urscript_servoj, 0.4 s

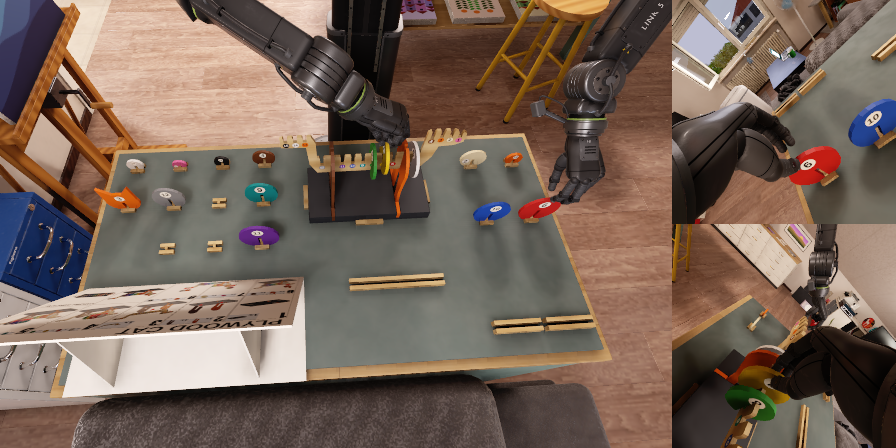R joints 74 27 -95 86 109 -43 -51, 488 22 194, 0 10 -99, -8 99 10, 1, tips 13 33 104, 20 47 105, 5 47 105, -8 36 47, -18 35 43. L joints 78 63 -121 95 14 -31 94, 539 362 117, 12 1 -99, -99 -8 -12, 15, tips 13 -25 105, 20 -53 105, 6 -53 105, -8 -33 55, -18 -33 50. Torso joints 911. Base. Camera 931 -64 710, -46 0 -89, -3 100 1
servoj([1.2831, 0.4726, -1.6647, 1.4928, 1.9000, -0.7570, -0.8957]) # right
rq_move(251) # right
set_thumb([0.013, 0.033, 0.104]) # right
set_index([0.020, 0.047, 0.105]) # right
set_middle([0.005, 0.047, 0.105]) # right
set_ring([-0.008, 0.036, 0.047]) # right
set_little([-0.018, 0.035, 0.043]) # right
servoj([1.3697, 1.0998, -2.1076, 1.6527, 0.2461, -0.5401, 1.6459]) # left
rq_move(208) # left
set_thumb([0.013, -0.025, 0.105]) # left
set_index([0.020, -0.053, 0.105]) # left
set_middle([0.006, -0.053, 0.105]) # left
set_ring([-0.008, -0.033, 0.055]) # left
set_little([-0.018, -0.033, 0.050]) # left
set_torso([0.911])
set_base([0.000, 0.000, 0.0000])

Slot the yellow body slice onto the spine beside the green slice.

servoj([1.2579, 0.4652, -1.6639, 1.4711, 1.8951, -0.7487, -0.9182]) # right
rq_move(255) # right
set_thumb([0.015, 0.046, 0.099]) # right
set_index([0.019, 0.040, 0.103]) # right
set_middle([0.005, 0.042, 0.102]) # right
rq_move(206) # left
set_ring([-0.009, -0.033, 0.054]) # left
set_little([-0.018, -0.033, 0.049]) # left
set_base([0.000, 0.000, 0.0003])
